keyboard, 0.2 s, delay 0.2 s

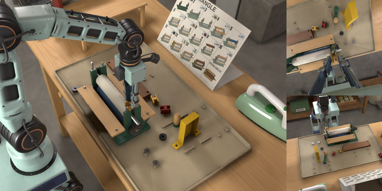R -38 888 767, 0 100 0, 55 0 -83, 25. Base. Camera 1112, 0 75 66, 100 0 0

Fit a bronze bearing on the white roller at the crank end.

> f1 x25
